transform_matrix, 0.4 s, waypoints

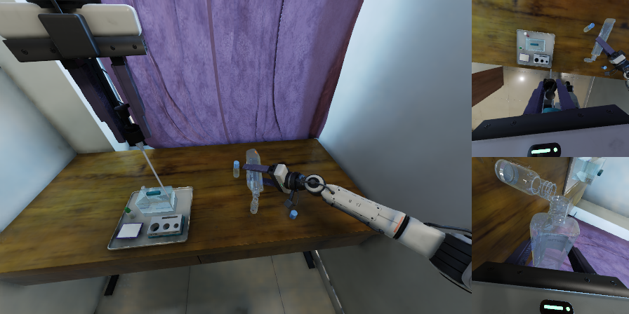R 601 -120 104, 62 69 -37, 1 46 89, 78. L 414 150 451, 0 0 -100, 26 -96 0, 31. Base. Head -6 42. Camera 153 -9 607, 74 -8 -67, -10 -99 0
right matrix: -0.785 0.010 0.620 0.601 0.554 0.461 0.693 -0.120 -0.279 0.887 -0.367 0.104; gripper: 0.078
left matrix: 0.964 0.265 0.003 0.414 0.265 -0.964 0.002 0.150 0.003 -0.002 -1.000 0.451; gripper: 0.031
base: 0.000 0.000 0.000
head: -0.105 0.732

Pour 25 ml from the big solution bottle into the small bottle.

right matrix: -0.788 -0.016 0.615 0.600 0.532 0.485 0.694 -0.118 -0.310 0.874 -0.374 0.108; gripper: 0.073
left matrix: 0.964 0.265 0.003 0.413 0.265 -0.964 0.002 0.150 0.004 -0.001 -1.000 0.451; gripper: 0.000
